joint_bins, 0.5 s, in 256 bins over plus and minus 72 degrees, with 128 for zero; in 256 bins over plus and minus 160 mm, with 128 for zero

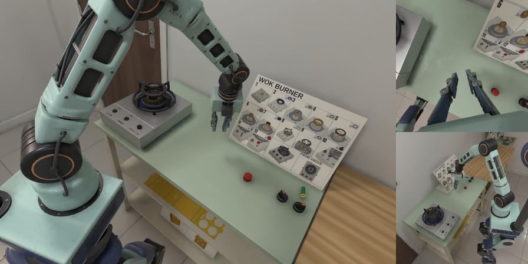R joints 45 29 7 106 14 38 -69, 468 -279 155, 24 8 -97, 34 -94 1, 26. Torso joints 376. Base. Camera -206 -373 739, 71 18 -68, 32 -95 7

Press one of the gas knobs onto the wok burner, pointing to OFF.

148 143 127 108 125 140 102 49 128 128 128 128
